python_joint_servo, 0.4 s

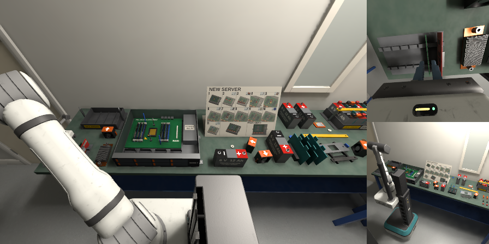R joints 41 44 92 0 44 50, 509 -383 73, 0 0 -100, -100 1 0, 18. Torso joints 555. Base. Head -90 46. Camera -77 70 737, 0 -70 -72, -100 0 0
arm.servo_j([0.707, 0.771, 1.602, 0.002, 0.770, 0.871])
arm.gripper.move(0.018)
torso.move(0.555)
base.move(0.000, 0.000, 0.000)
head.move(-1.569, 0.800)

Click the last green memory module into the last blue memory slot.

arm.servo_j([0.713, 0.841, 1.596, 0.002, 0.706, 0.865])
